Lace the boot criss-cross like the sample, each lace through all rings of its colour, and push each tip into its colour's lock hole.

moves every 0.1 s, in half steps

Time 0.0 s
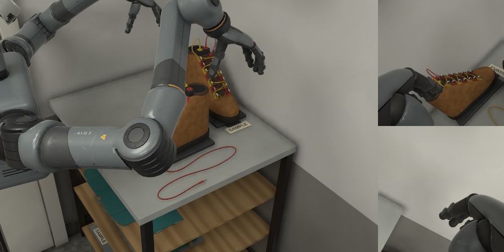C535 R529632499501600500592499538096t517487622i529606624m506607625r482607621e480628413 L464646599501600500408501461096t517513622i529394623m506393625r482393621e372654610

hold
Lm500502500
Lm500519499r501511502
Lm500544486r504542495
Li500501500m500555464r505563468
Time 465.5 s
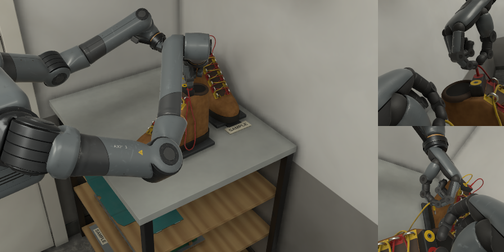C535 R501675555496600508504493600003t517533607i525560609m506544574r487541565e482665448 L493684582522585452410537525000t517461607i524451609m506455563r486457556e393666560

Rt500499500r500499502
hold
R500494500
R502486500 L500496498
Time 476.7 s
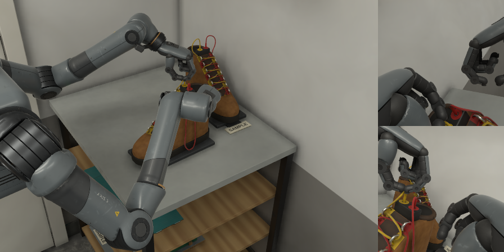C535 R509685536486585550552463577004t517532607i525561609m506544575r487540567e465693421 L497675561521597486403522504000t516462608i524451609m506455564r486457557e385676557

L500494498t503487493i499512491
Lt504485492i499513490
Lt504484490i499515488
Lt505482489i499517487
L498498499t505480488i499518485
Lt505479487i499518484
hold
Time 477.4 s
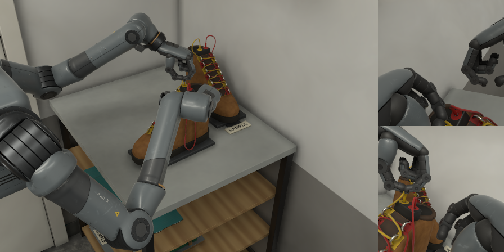C535 R509685536486585550552463577004t517532607i525561609m506544575r487540567e465693421 L497675561522597486403522504000t516461608i524451609m506455564r486457557e386676557

Li499519484
hold
Lt505480487i499518484
Lt503486491i499511490m500501503r500501502
Lt502498497i500498497m500502507r500501505
Lt501506499i501490499m500500507r500502509
Lt501508500i501489500m500500506r500502507
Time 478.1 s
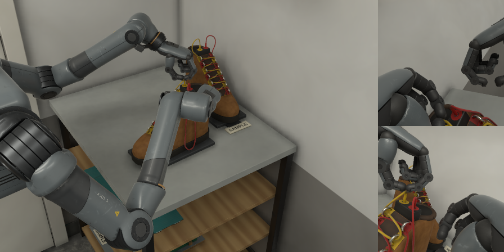C535 R509685536486585550552463577004t517532607i525561609m506544575r487540567e465693421 L497674560522597486403522504000t517463607i525445608m506456570r487459564e386676557

Lt501508501i501490501m500500505r500501505
Lt500503501i500497501
L500502502
R501498498498498499500 L500500502t500499500
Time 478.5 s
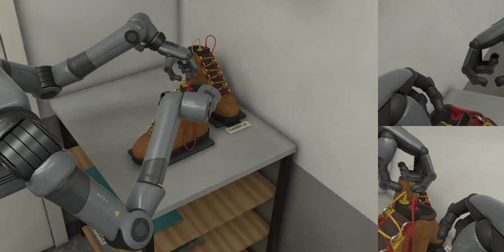C535 R509685535486585550552463577004t517532607i525561609m506544575r487540567e465693421 L497674561522597486403522504004t517468608i525439609m506457575r487460567e386676557

R507488488492496494500 L500494500
R517474477485490487500 L500486500
R530450464472480480500 L499470504502502501500
R537428456462472472500t500497500i500503500 L496456515505502503500
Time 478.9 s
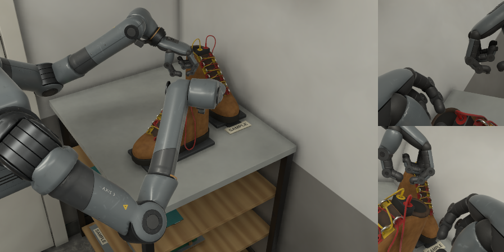C535 R513679530491592538542469585004t517532607i525561609m506544575r487540567e473686419 L497671561521597486403522504003t517468608i525440609m506457575r487460567e387674558

R533410459462468464500t500491501i501509500 L480450536508504506500
R525406467469470458500t500487500i501513500 L460450555512506507500
R515422478480476460500 L435456571515510503500
R507446486488482468500 L419464580518512498500t500504500i500496500
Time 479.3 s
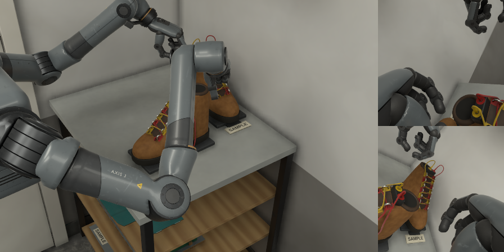C535 R520659521516597516513482597023t517520607i526573609m506544575r487540567e486669420 L486660575518598495402518512003t517468608i525439609m506457575r487460567e384668564

R502472491495490481500 L414474577525510494500t500510501i501491500
R501490496 L420480567529508493500t500513500i501487500
R502498500500500498500 L442486547526504496500t500510500
R502500500 L465492527520502499500
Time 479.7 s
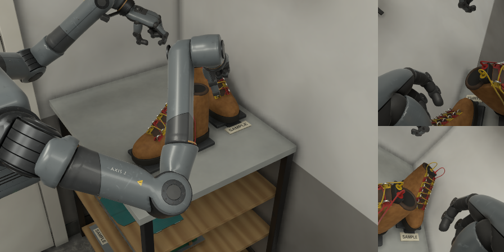C535 R520656521522596515509483598024t517519607i526574609m506544575r487540567e488666420 L471655588522597514404519520022t517480608i526427609m506457575r487460567e371668569

L486498512
hold
hold
L500500500
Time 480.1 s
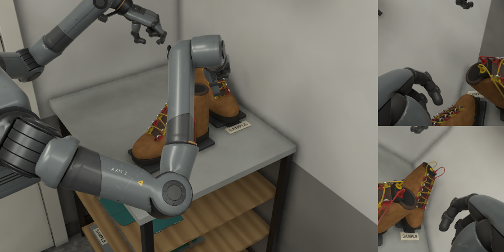C535 R521657521522596515509483598024t517519607i526574609m506544575r487540567e488666420 L470655589522596516404518521024t517481608i526426609m506457575r487460567e369668570

hold
hold
hold
hold
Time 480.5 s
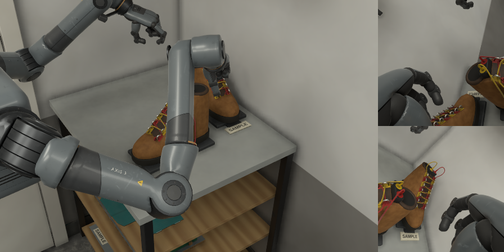C535 R521657521522596515509483598024t517519607i526574609m506544575r487540567e488666420 L470655589522596516404518521024t517481608i526426609m506457575r487460567e369668570

R500500500
hold
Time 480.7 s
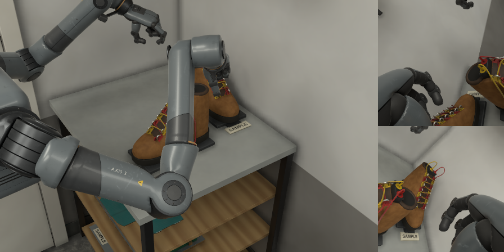C535 R521657521522596515509483598024t517519607i526574609m506544575r487540567e488666420 L470655589522596516404518521024t517481608i526426609m506457575r487460567e369668570

hold
hold
hold
hold
hold
hold
hold
hold
hold
L500500500
done
